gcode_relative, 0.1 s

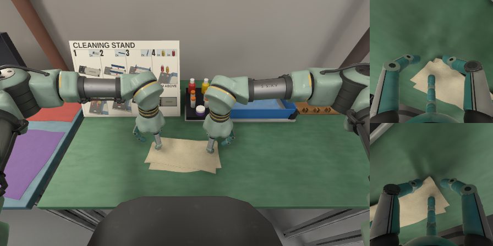R 463 -112 25, 3 -6 -100, -87 -50 0, 44, tips 0 -30 146, 26 15 147, -26 15 147. L 480 117 26, 3 6 -100, 87 -50 0, 52, tips 0 34 147, 29 -17 147, -29 -17 147. Base. Head 0 48. Camera 106 0 537, 67 0 -75, 0 -100 0

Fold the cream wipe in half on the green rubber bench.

T1 G91 G1 X-0.8 Y-0.1 Z-0.1 A-0.2 B-0.1 C0.0 S43.5
T2 G91 G1 X1.9 Y1.2 Z0.3 A0.5 B-0.6 C-0.1 S52.1
